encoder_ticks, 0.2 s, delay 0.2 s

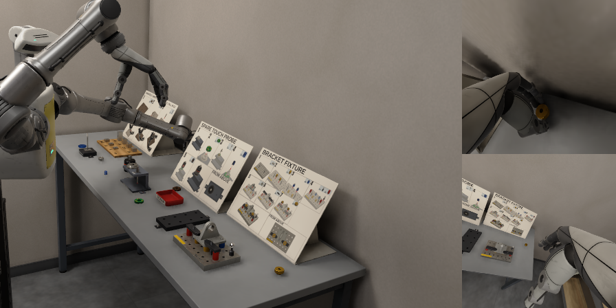R joints 12 109 36 103 -72 96 -153, 400 -395 541, 0 0 -100, 100 0 0, 104, tips 9 -10 133, 25 112 135, 7 113 135, -11 113 131. L joints 50 59 -62 58 44 -67 92, 711 663 19, 0 0 -100, -32 -95 0, 35, tips 14 -25 134, 26 -77 136, 7 -76 136, -11 -44 71. Torso joints 770. Base. Camera 343 -1678 815, 23 92 -31, 97 -22 7
2184,3292,2463,3225,1224,3136,310,104,9,-10,133,25,112,135,7,113,135,-11,113,131,2612,2724,1339,2703,2552,1285,3100,35,14,-25,134,26,-77,136,7,-76,136,-11,-44,71,770,0,0,2048

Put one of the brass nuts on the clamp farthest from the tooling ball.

2184,3292,2463,3225,1224,3136,310,104,9,-10,133,25,112,135,7,113,135,-11,113,131,2611,2724,1339,2703,2551,1285,3101,26,15,-30,134,26,-70,136,7,-70,136,-11,-43,70,770,0,0,2048
